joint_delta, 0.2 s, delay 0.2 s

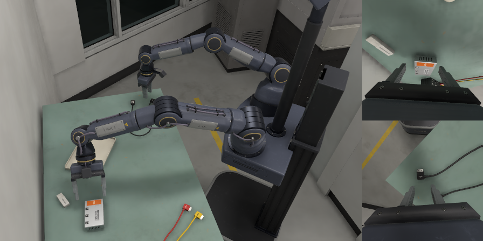R joints -28 76 -9 39 -10 74 21, 615 57 51, -1 0 -100, -14 99 0, 42. L joints 32 61 -10 36 -44 78 106, 478 668 53, -37 44 -82, -77 -64 1, 87. Torso joints 537. Camera -87 1147 1109, 30 -65 -69, -88 -47 5

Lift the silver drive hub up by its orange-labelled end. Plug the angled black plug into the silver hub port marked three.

R501500501510499482497500 L501512497490496495497500
